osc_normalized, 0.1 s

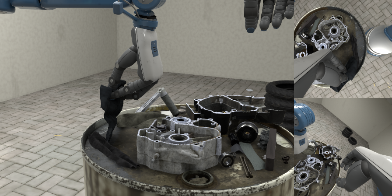R 598 -470 333, 0 0 -100, 100 0 0, 42, tips 21 35 177, 30 99 178, 6 98 178, -18 99 173, -39 103 155. L 638 -106 134, -2 74 -68, -3 68 74, 0, tips 21 -55 177, 30 -74 179, 6 -71 178, -18 -70 173, -39 -73 155. Camera -121 -595 366, 86 44 -27, 46 -89 0

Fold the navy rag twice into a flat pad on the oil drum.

[0.000, 0.002, 0.001, 0.000, 0.000, 0.000, 0.38, 0.000, 0.000, 0.000, 0.000, 0.000, 0.000, 0.000, 0.000, 0.000, 0.000, 0.000, 0.000, 0.000, 0.000, 0.000, -0.015, 0.105, 0.009, -0.017, 0.000, 0.006, 1.00, 0.000, 0.000, 0.000, 0.000, 0.000, 0.000, 0.000, 0.000, 0.000, 0.000, 0.000, 0.000, 0.000, 0.000, 0.000]
